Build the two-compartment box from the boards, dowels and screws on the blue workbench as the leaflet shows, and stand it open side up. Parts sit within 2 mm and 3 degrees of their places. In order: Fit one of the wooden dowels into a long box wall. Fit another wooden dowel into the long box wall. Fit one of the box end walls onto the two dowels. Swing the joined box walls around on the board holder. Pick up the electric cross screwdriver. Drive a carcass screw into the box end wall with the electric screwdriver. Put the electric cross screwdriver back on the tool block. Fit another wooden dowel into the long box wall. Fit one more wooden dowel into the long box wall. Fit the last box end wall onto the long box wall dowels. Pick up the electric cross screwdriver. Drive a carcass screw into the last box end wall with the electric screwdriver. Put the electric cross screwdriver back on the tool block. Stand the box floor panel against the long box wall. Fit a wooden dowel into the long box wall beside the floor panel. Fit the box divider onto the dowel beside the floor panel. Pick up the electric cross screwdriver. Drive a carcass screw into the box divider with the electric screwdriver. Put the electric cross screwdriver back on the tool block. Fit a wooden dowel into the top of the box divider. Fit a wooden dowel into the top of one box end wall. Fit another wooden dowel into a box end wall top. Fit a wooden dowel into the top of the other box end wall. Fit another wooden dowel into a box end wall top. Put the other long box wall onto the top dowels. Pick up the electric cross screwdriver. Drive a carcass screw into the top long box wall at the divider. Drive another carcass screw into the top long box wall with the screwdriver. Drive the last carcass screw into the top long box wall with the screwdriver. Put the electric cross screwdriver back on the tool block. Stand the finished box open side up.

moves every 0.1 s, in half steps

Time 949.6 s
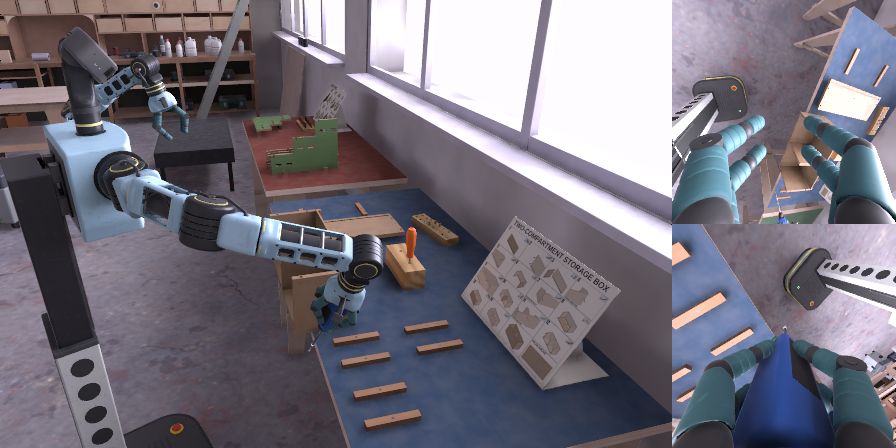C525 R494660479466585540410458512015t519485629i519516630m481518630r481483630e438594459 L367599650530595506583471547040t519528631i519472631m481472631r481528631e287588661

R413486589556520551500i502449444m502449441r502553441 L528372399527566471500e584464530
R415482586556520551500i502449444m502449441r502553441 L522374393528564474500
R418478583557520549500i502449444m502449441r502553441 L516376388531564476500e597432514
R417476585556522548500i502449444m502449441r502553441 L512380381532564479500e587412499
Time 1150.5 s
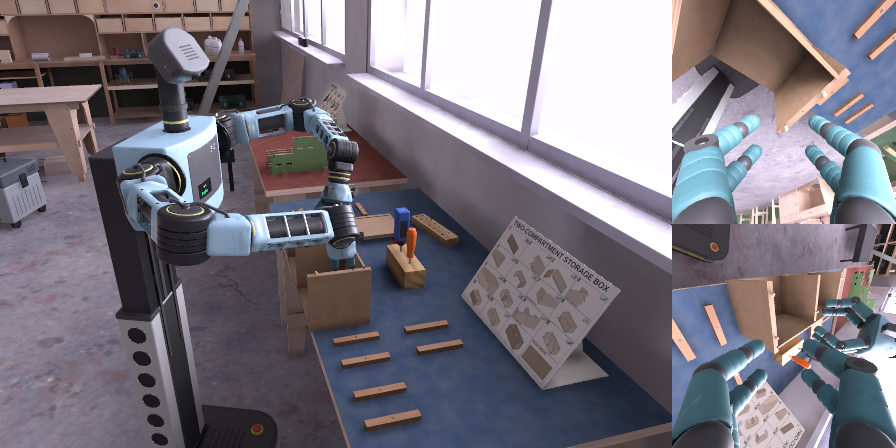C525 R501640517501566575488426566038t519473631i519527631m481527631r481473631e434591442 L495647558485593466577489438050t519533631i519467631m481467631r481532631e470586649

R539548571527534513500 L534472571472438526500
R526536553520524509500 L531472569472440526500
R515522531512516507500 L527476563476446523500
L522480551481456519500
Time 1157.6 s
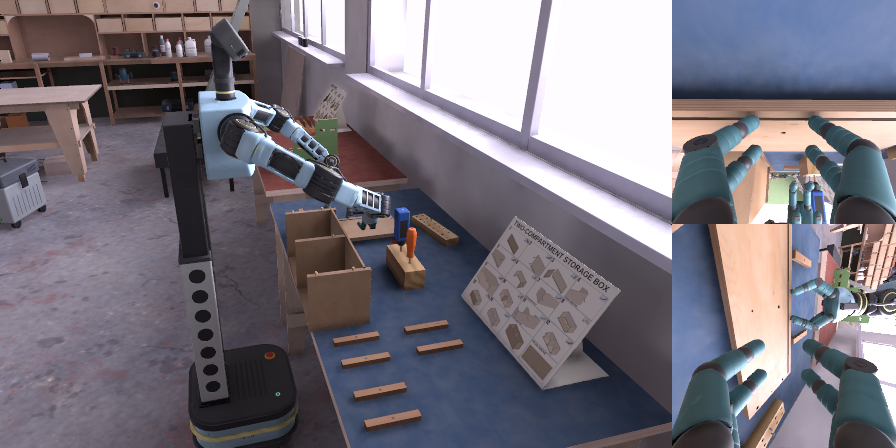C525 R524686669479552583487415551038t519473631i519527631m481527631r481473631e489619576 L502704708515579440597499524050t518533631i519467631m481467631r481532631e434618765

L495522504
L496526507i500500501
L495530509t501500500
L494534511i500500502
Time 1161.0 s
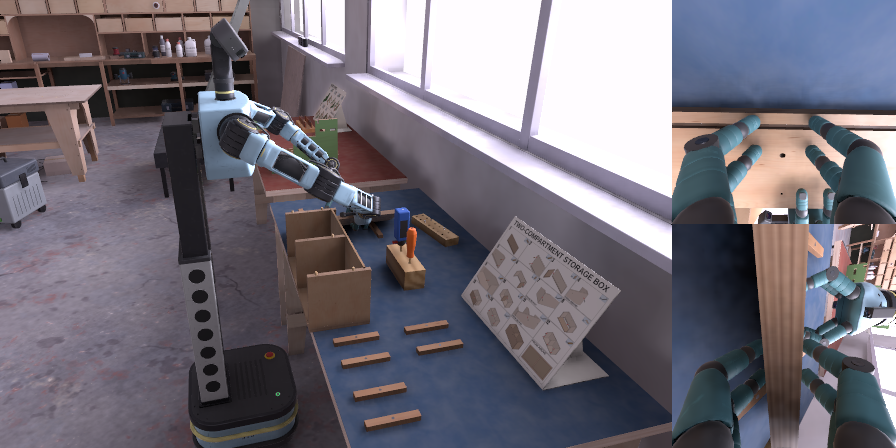C525 R518700693480556580487417555034t519475631i519525632m481525631r481475631e488628599 L502708711515579441597500525050t518533631i519467631m481467631r481532631e434620764

hold
R498500499 L498510492
Lt501500501
hold
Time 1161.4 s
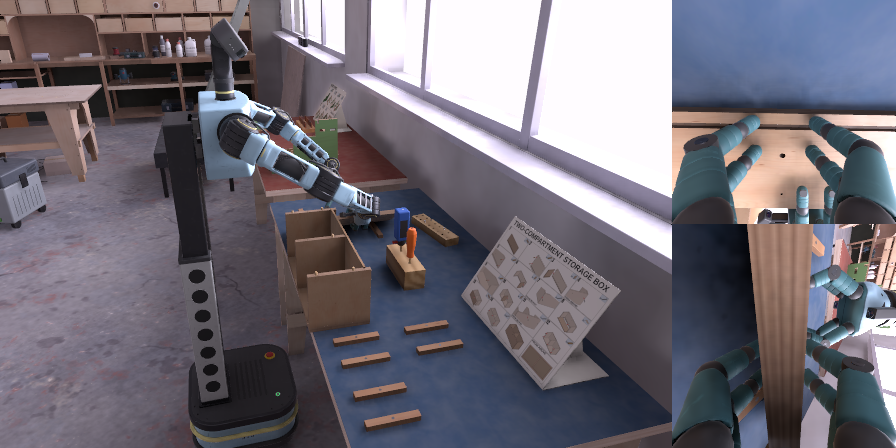C525 R518700693480556580487417555034t519475631i519525631m481525631r481475631e488628599 L502708711515579441597501525050t518533631i519467631m481467631r481532631e434620764

Rt500505500i500494500m500494500r500505500 Li500497502
hold
Rt500505500i500494500m500494500r500505500
Rt500505500i500494500m500494500r500505500
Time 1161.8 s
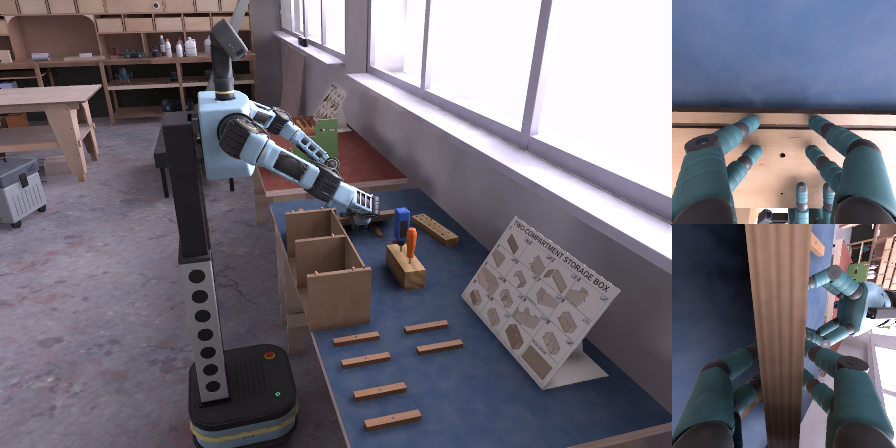C525 R518700693480556580487417555025t519479631i519520631m481521631r481479631e488628599 L502708711515579441597500525050t519533631i519467631m481467631r481532631e434620764

Rt500505500i500494500m500494500r500505500
Rt500505500i500494500m500494500r500505500
Rt500505500i500494500m500494500r500505500
Rt500505500i500497500m500494500r500505500
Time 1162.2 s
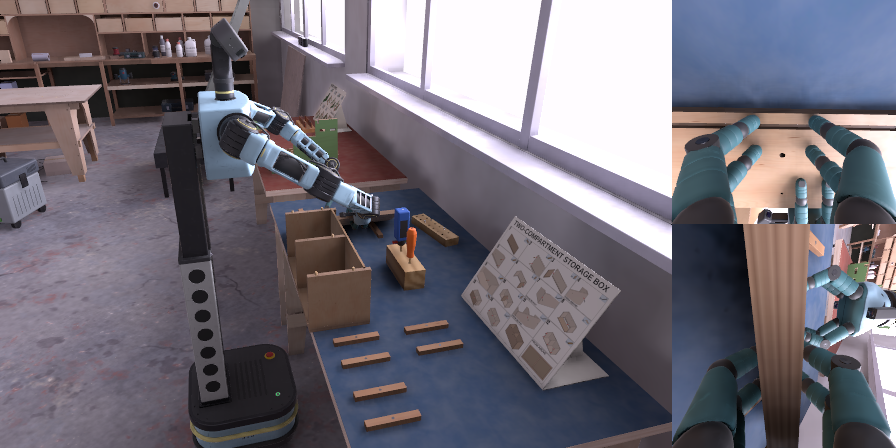C525 R518700693480556580487417555012t519486632i519514632m481514632r481485631e488628599 L502708711515579441597500525050t519533631i519467631m481467631r481532631e434620764

Rt500500499i500499499m500499499r500505500
R499500497t500518491i500472485m500472485r500526486
Rt500533478i500453460m500453460r500545463
Rt500541465i500448437m500448437r500551439
Rt500540466i500449438r500550440 Li500497501
Rt500539467m500449438
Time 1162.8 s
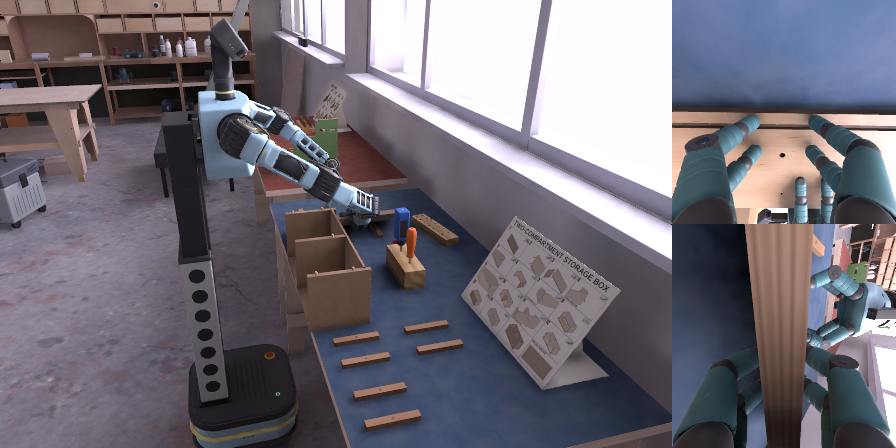C525 R518700694480556580486417555007t519488629i519512631m481512631r481488631e488628599 L502708711515579441597500525050t519533631i519467631m481467631r481532631e434620764

Rt500539468r500549441 Lt500500499
Li500497501
hold
hold
L495478504t500500501
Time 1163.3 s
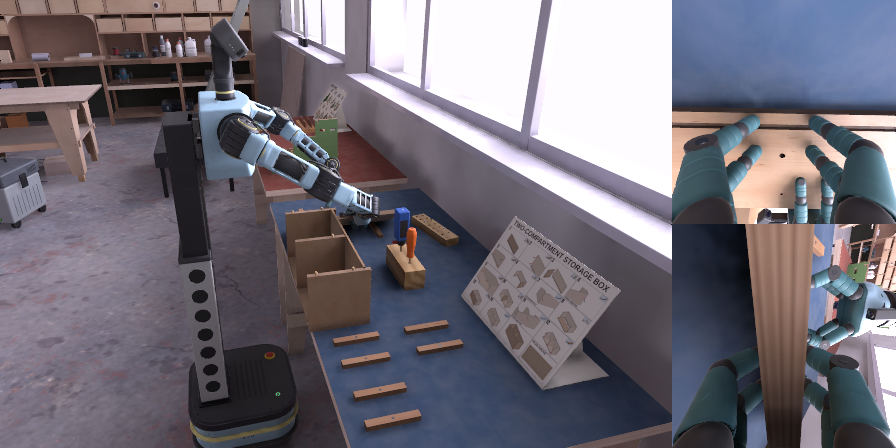C525 R518700694480556580486417555007t519488629i519512631m481512631r481488631e488628599 L502708711514579440597501524050t519533630i519467631m481467631r481532631e434620764

L495444513500500496500
L499398511502500488500
L499368502504500480500i500501499
L493356476504498472500i500502499
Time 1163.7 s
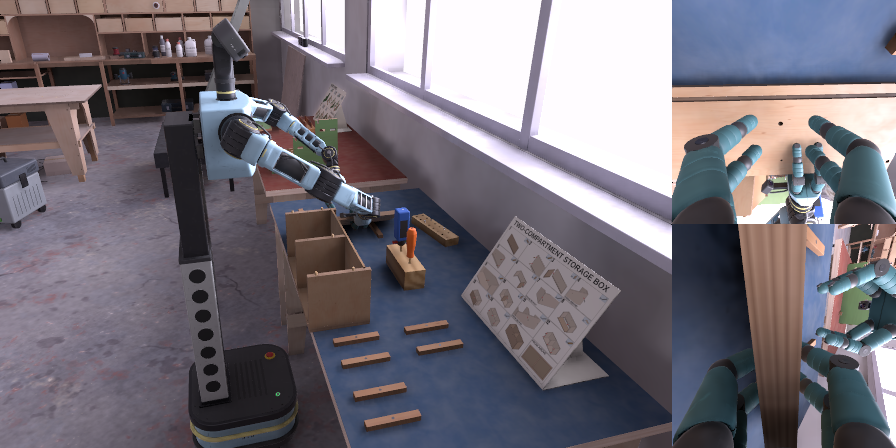C525 R518701693480556580487417554007t519488629i519512631m481512631r481488631e488628599 L502693713520579442597493525052t519533631i519465632m481467631r481532631e430612770

L487358457504496472500i500502499
L494372449508494486500e487428520
R498492495 L505388453515492506500i500501500e526430498
R498470495 L529404447523492529500e576434469
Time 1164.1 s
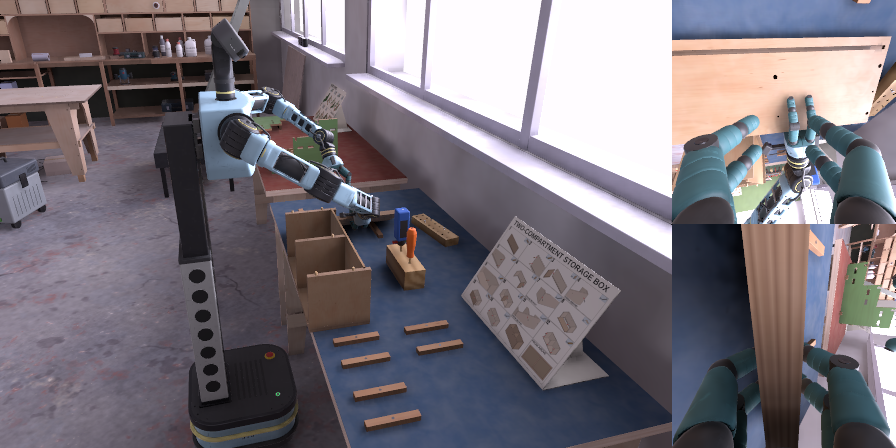C525 R518700693480556580487417554007t519488629i519512631m481512631r481488631e488628599 L501674707528579446595485527050t519533631i519467631m481467631r481532631e426601774

R500444496 L544416435529490543500
R505420496500502500500 L546416407528492545500
R515410494503504499500 L536414380525496538500
R538400489507514499500 L524412365521500528500
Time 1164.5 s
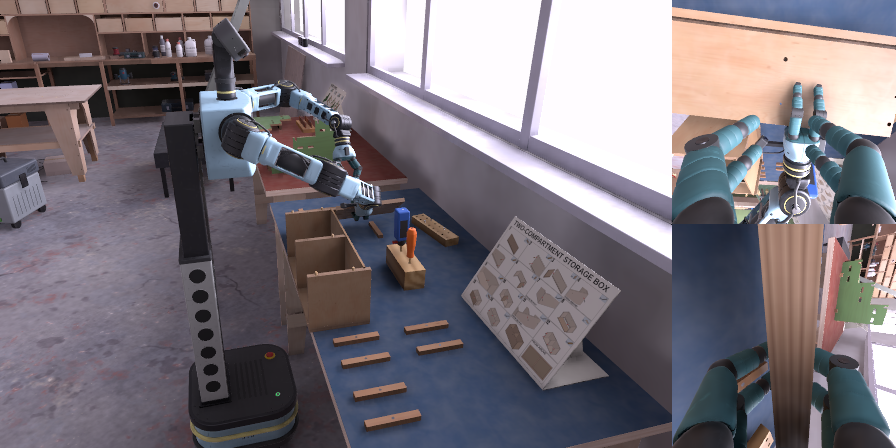C525 R520689693482557581486418555007t519488629i519511631m481512631r481489630e491621594 L509659692509592461595504531050t519533631i519467631m481467631r481533631e444591763

R564398487513522498500 L519410360521504516500
R591396484519534499500 L524410363524508506500
R611396481523540496500 L531410369527510501500
R622394477524544497500 L531416385527510496500
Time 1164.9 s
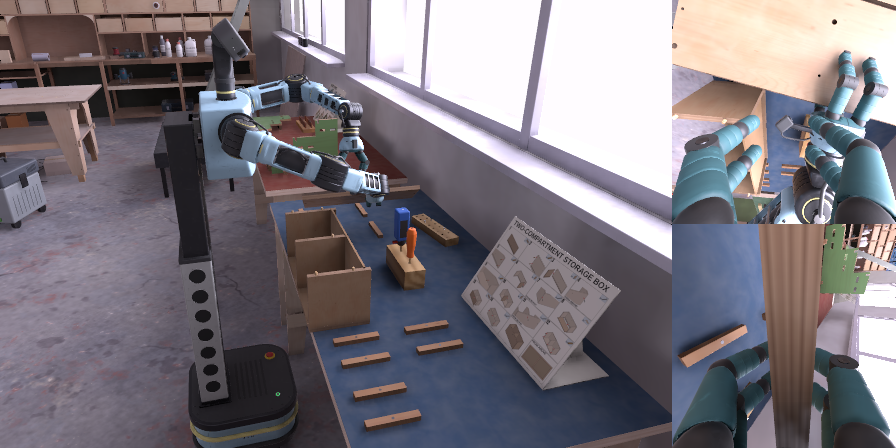C525 R535673691499549587494413549007t519488629i519511631m481512631r481489630e493615587 L513645670502597474596505527050t519533631i519467631m481467631r481533631e459582744

R623392471525544496500 L527424401525508496500
R617388466527544496500 L516440424521506495500
R611384460529542497500 L509454446515504497500
R605380454531542497500 L503472470
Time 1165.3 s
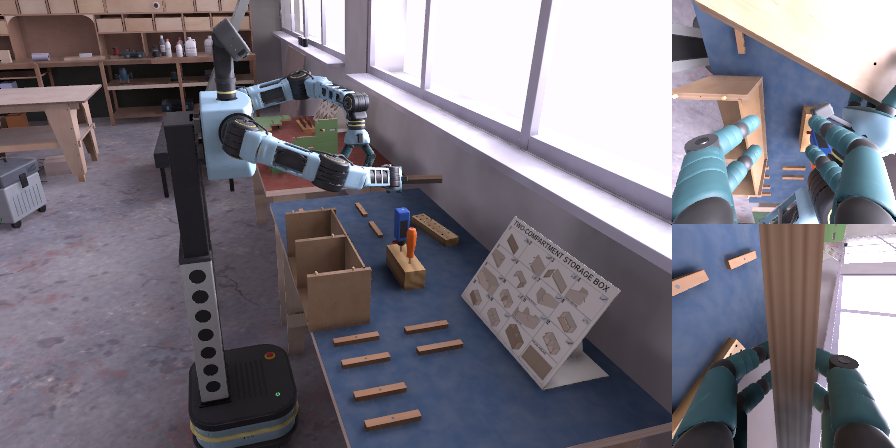C525 R554657686519537591501407538007t519488629i519511631m481512631r481489630e493613582 L517636659503599485597501525050t519533631i519467631m481467631r481533631e464576725

R599378452533542498500t500539469m500449437
R595376447533542498500 L496494498501500498500
R590372444537540499500
R580368441540540501500
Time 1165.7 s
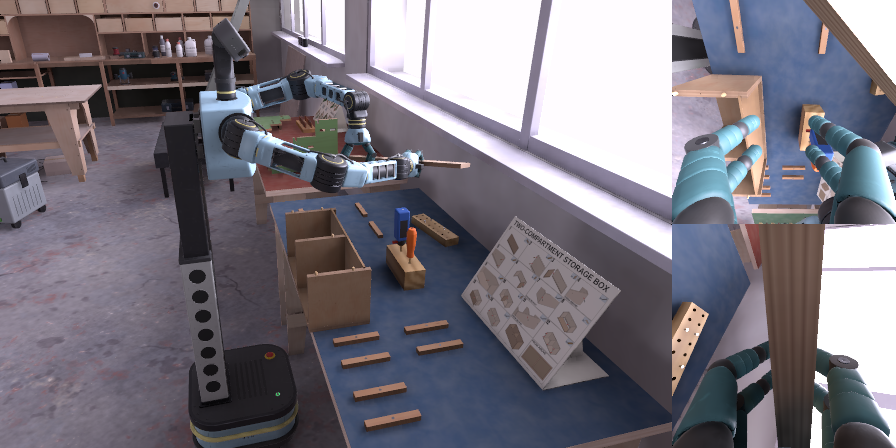C525 R573635676543518588506402517007t519488629i519511631m481512631r481489630e492611578 L517634657504599486597500524050t519533631i519467631m481467631r481533631e464575722

R570364438545538502500
R558362440552536505500
R544362444557534508500
R521372461562528516500
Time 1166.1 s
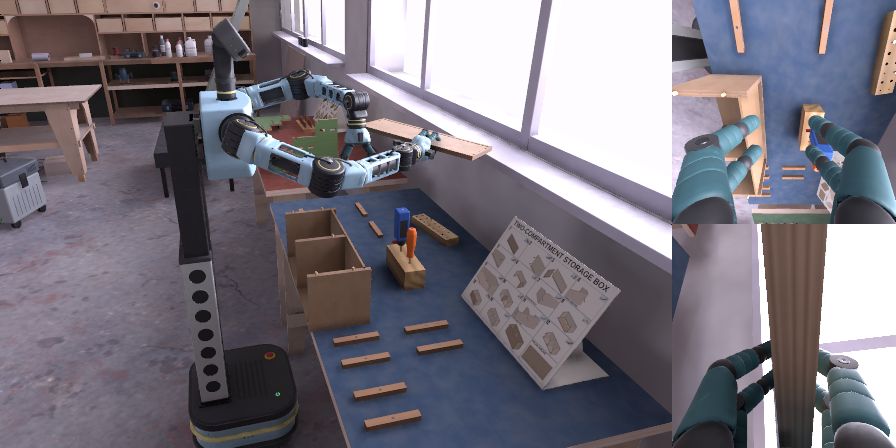C525 R583613666561496579510401488007t519488629i519511631m481512631r481489630e490613574 L517634657504599486597500524050t519533631i519467631m481467631r481533631e464575723

R500390479565522522500
R474416502566512529500
R454442518567502536500
R441466529564494542500t500538471
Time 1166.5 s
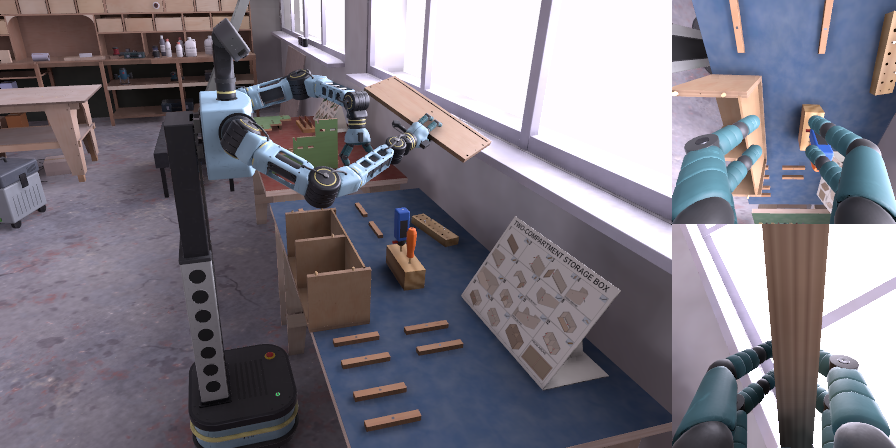C525 R580600666568481571524414454007t519488629i519511631m481512631r481489630e487621575 L517634657504599486597500524050t519533631i519467631m481467631r481533631e464575723

R433484534562488545500
R434500530558486548500
R438510521556486551500
R451518503553486554500
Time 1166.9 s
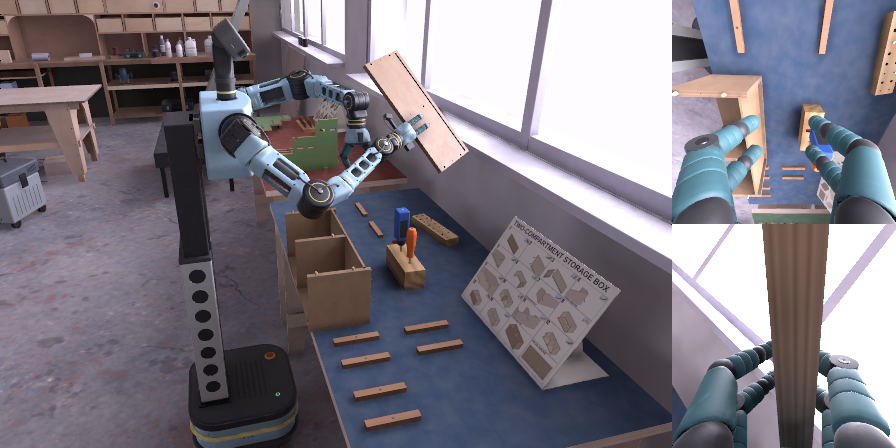C525 R571600669569477568547443433007t518488629i519511631m481512631r481489630e482631578 L517634657504599486597500524050t519533631i519467631m481467631r481533631e464575723

R466524484551488557500
R482530458548490558500
R497536435548492558500
R509540409548494558500
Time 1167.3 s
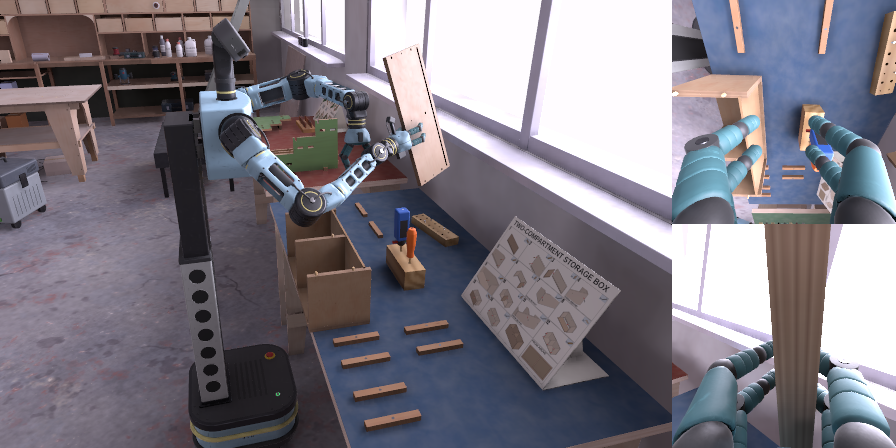C525 R569606662573483567564481425007t518488629i519512631m481512631r481489630e477636574 L517634657504599486597500524050t519533631i519467631m481467631r481533631e464575722

R516542388551496557500
R513542375552500556500
R506542369555502553500
R490544372558502548500
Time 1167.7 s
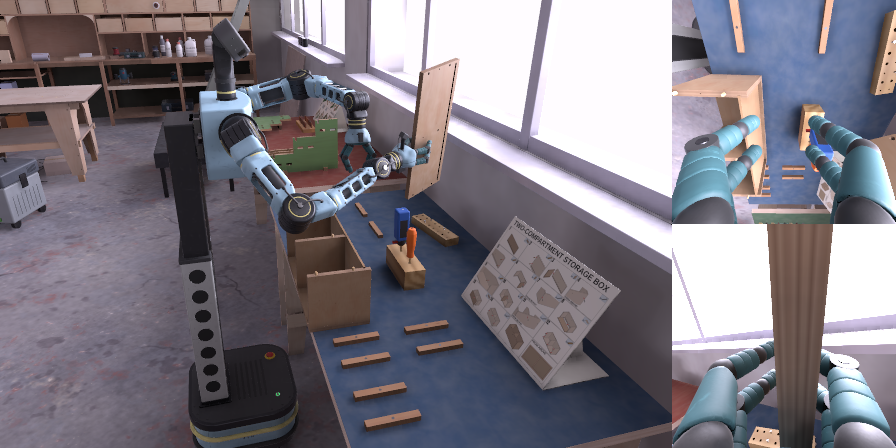C525 R572613644576487563564518426007t518489629i519512631m481512631r481489630e470636563 L517635657504599486597500524050t519533631i519467631m481467631r481533631e464575723

R475546379561502542500
R457548395563504539500t500538472i500449438m500449436
R441552408564504537500
R425554425565506535500
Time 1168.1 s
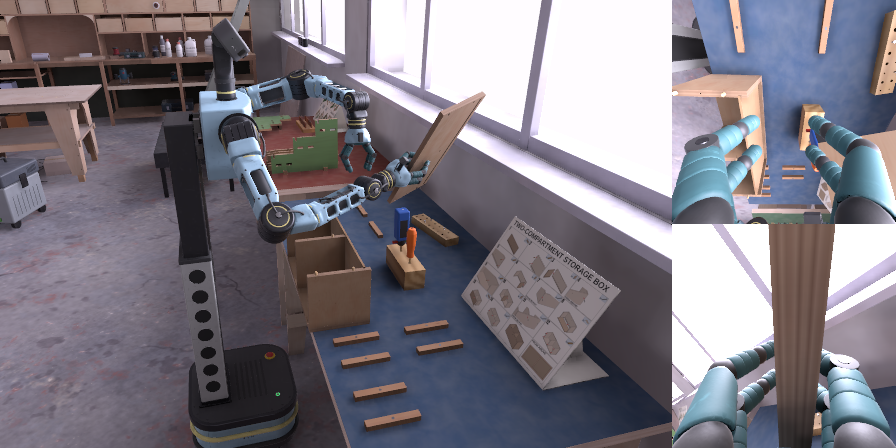C525 R566621625581485557554557439007t518489629i519512631m481512631r481489630e456639554 L517634657504599486597500524050t519533631i519467631m481467631r481533631e464575723

R415558435565508535500
R404560443565512535500
R397564446562516536500
R393564446560520537500
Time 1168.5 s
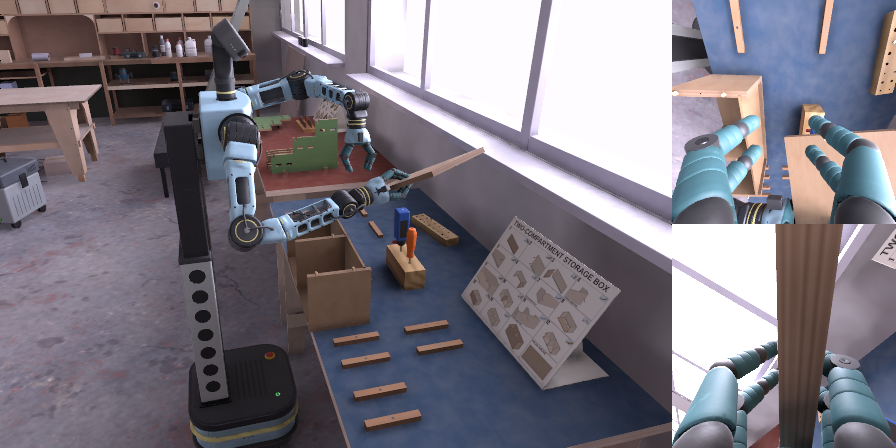C525 R550633613588485545533588466007t519489629i519513631m481512631r481489630e434648557 L517634657504599486597500524050t519533631i519467631m481467631r481533631e464576723

R392564448557522538500t500536473i500448437m500449435
R395558450551524539500e350522587
R401554455544524536500e364508590
R420542463534522530500
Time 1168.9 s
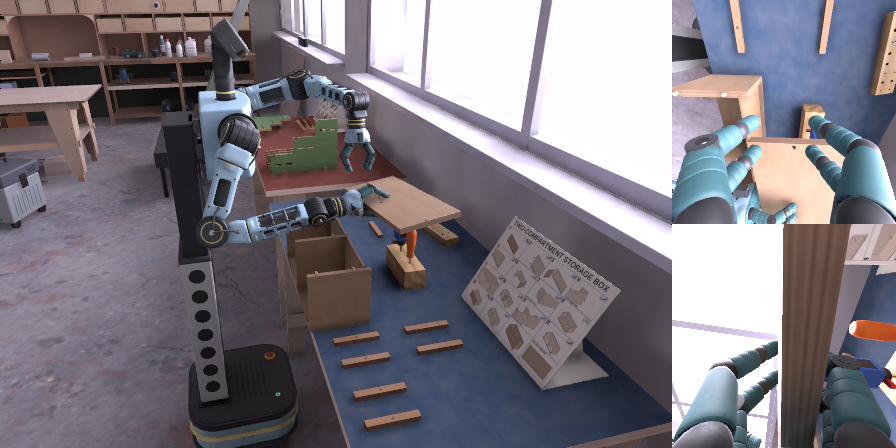C525 R534643604595495530508599491007t519490629i519513631m481512631r481489630e409653570 L517634657504599486597500524050t519533631i519467631m481467631r481533631e464576723

R439530474524516522500
R462514486514510512500
hold
R493498501
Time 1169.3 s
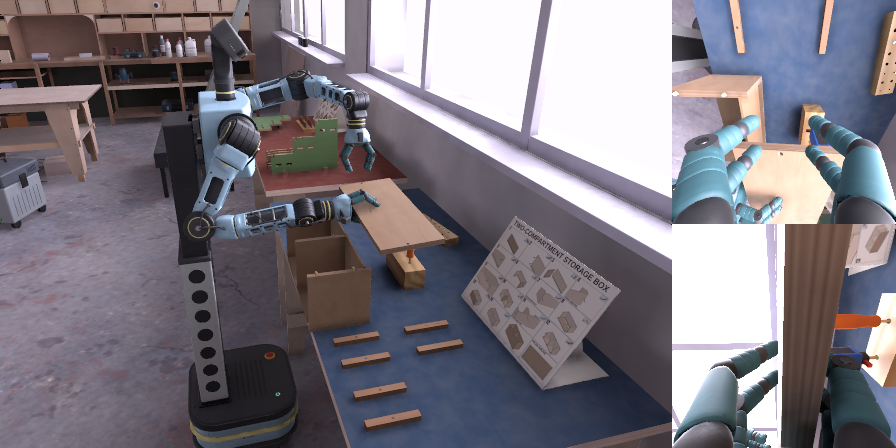C525 R528647601597500524499600501007t519490629i519513631m481512631r481489630e398652579 L517634657504599486597500524050t519533631i519467631m481467631r481533631e464576722

Rt500535474i500448435
R496496503
hold
R494494503496500498500
hold
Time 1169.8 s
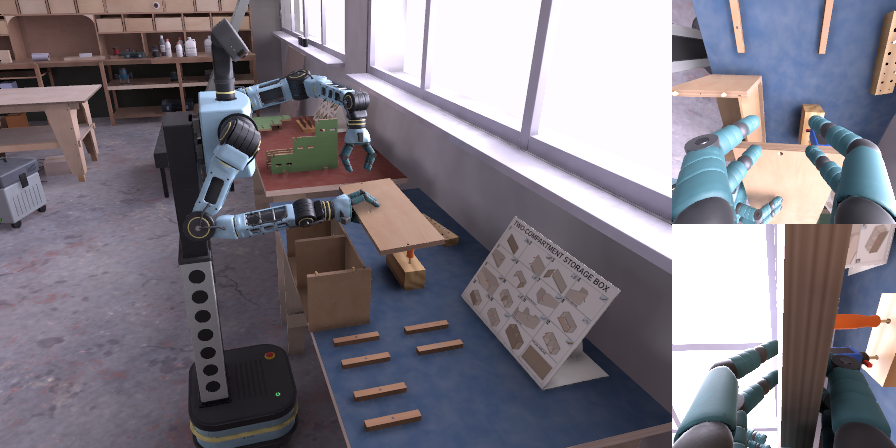C525 R528647601597500524500600500007t519490629i519513631m481512631r481489630e398652579 L517634657504599486597500524050t519533631i519467631m481467631r481533631e464576722

L494498506
hold
hold
R496496503497500496500t499535475m500449434
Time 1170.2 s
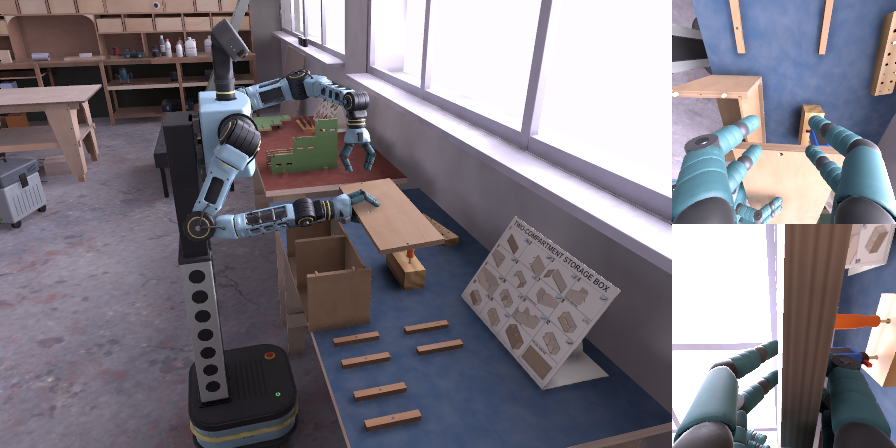C525 R528647601597500524499600500007t519490629i519513631m481512631r481489630e398652579 L517634657504599486597500524050t519533631i519467631m481467631r481533631e464576723

hold
hold
hold
B497500500
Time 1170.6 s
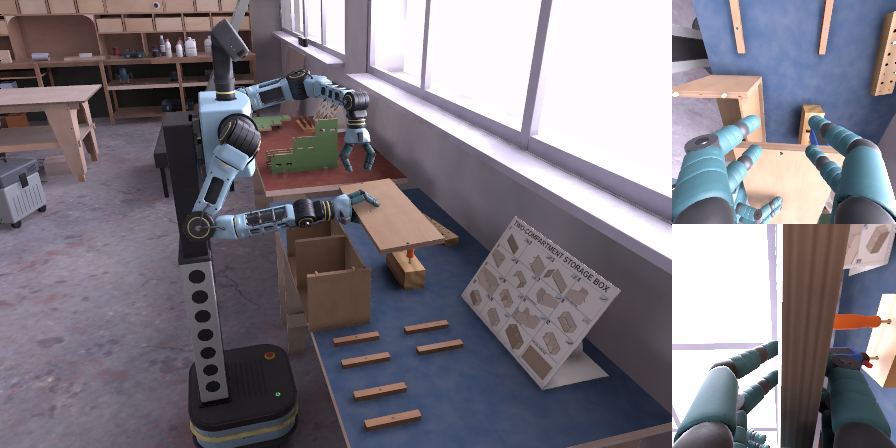C525 R528647601597500524500600500007t519490629i519513631m481512631r481489630e398652579 L517634657504599486597500524050t519533631i519467631m481467631r481533631e464576723

B487499500
B473497499
B458496498
B447495498
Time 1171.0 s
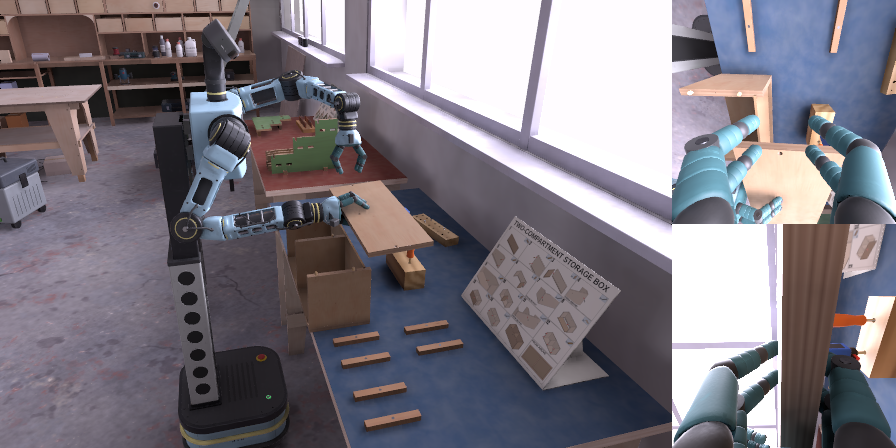C525 R520647598597500524500600500007t519490629i519513631m481512631r481489630e388651575 L509635654503599486597500524050t519533631i519467631m481467631r481533631e455575720

B441494498
B440494498
Rt500535476i500448434r500548441 B444495498
B452495498
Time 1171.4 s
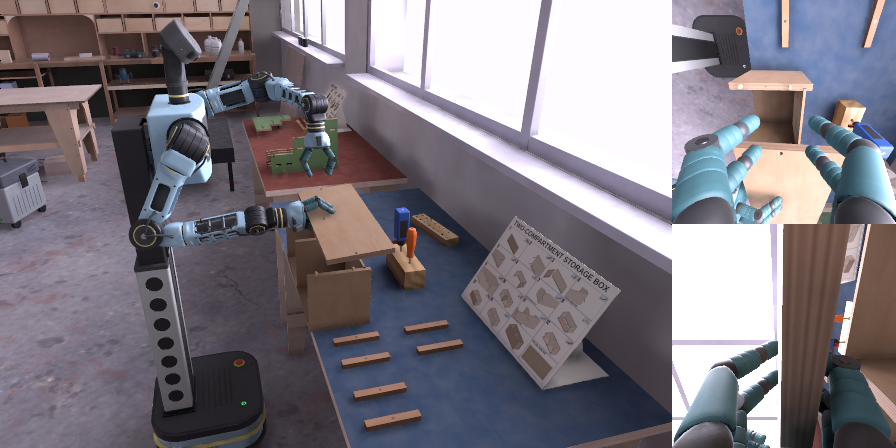C525 R492647587597499523501600500007t519490629i519513631m481512631r481489630e365652567 L481634643504599487597499523050t519533631i519467631m481467631r481533631e432576710

R506498506 B464496498
B479498499
hold
hold
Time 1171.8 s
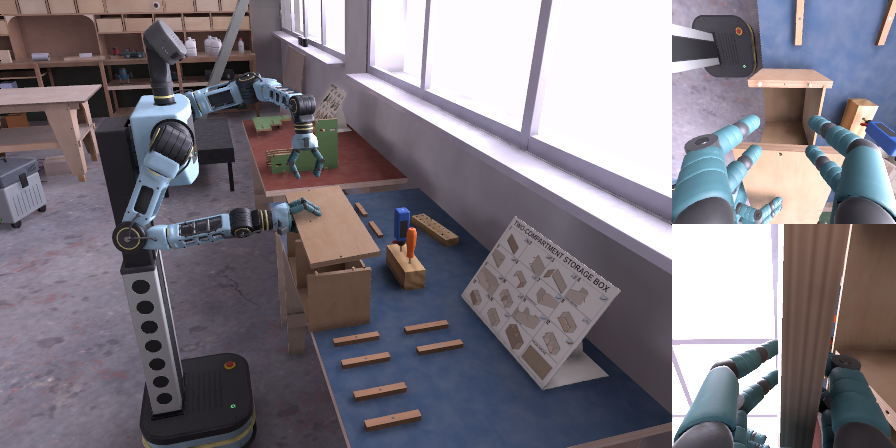C525 R484646583597499523501600500007t519490629i519513631m481512631r481489630e355652564 L474634640504599487597499523050t519533631i519467631m481467631r481533631e423576707

hold
hold
hold
hold
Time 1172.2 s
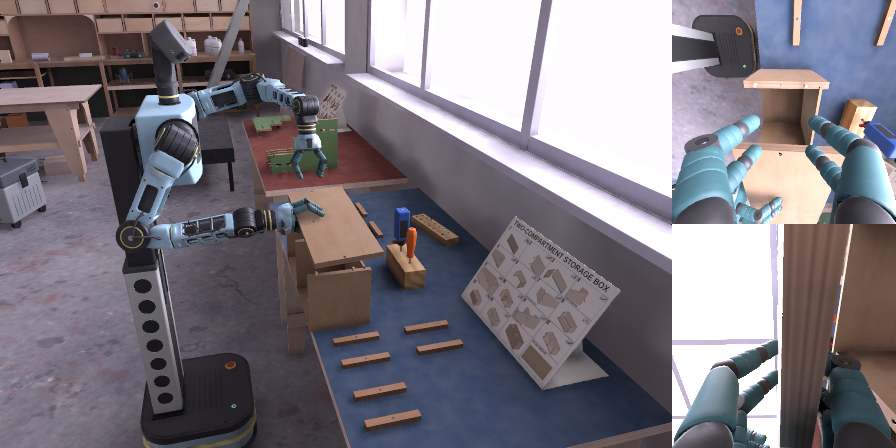C525 R486647584597500523500600500007t519490629i519513631m481512631r481489630e356652563 L475635641503599486597500523050t519533631i519467631m481467631r481533631e423576707

hold
hold
hold
hold
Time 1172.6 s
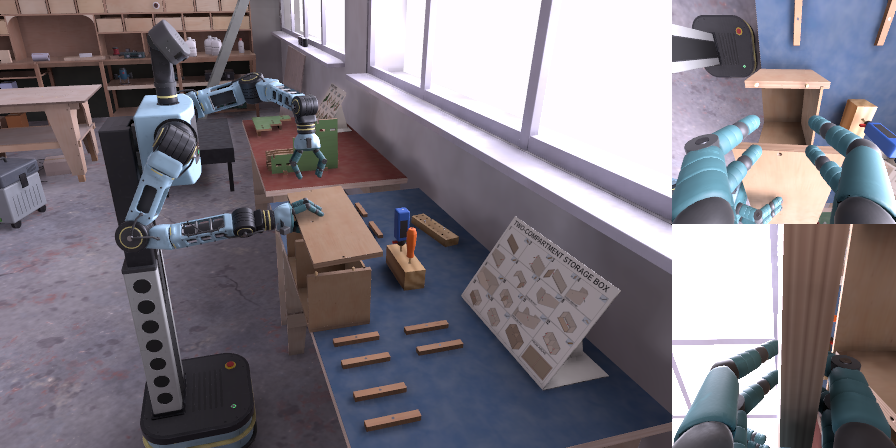C525 R486647584597500523500600500007t519490629i519513631m481512631r481489630e356652564 L475635641503599486597500523050t519533631i519467631m481467631r481533631e423576707

hold
hold
R494482528500494488500 L498472508507514495500
R493472560503488479500 L504448514515528490500
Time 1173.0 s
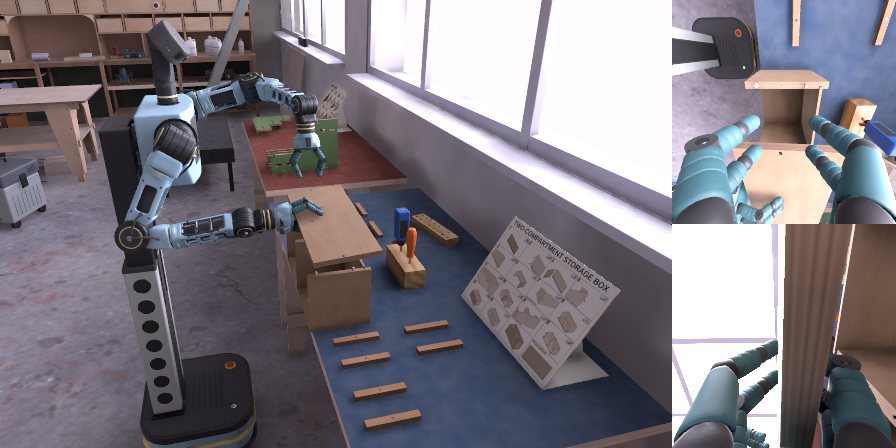C525 R485646585597499523501600500007t519490629i519514631m481512631r481489630e356652563 L475634641504599487598499522050t519533631i519467631m481467631r481533631e423575707

R484480592506488476500t500534477m500450433 L506428515521544486500
R476502603508494481500 L500430509520546488500
R472536589502502496500 L480462491507530499500
R472558564494508511500 L466504479494506511500
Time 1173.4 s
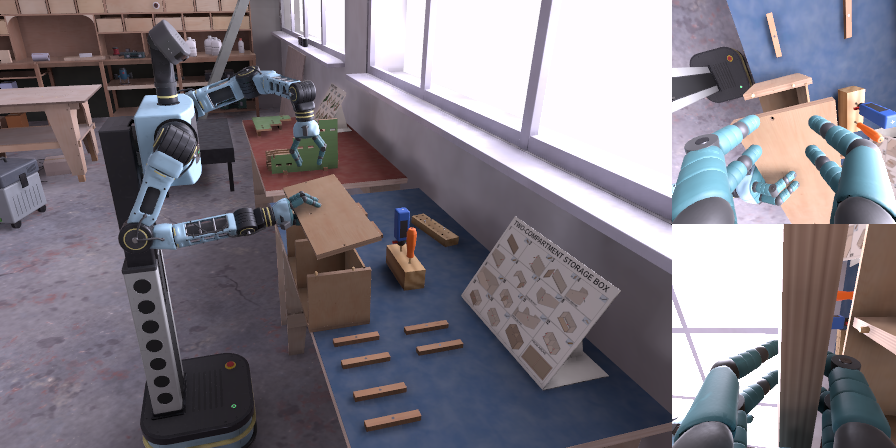C525 R483648601596489526510599505007t519490629i519514631m481512630r481489630e356652564 L475624641507600495600493498050t519533631i519467631m481467631r481533631e422570704

R477562538490508518500 L471548486489484517500
R482552520489506517500 L489578503491472513500
R488530509 L504588509492468507500
L510588507490470501500
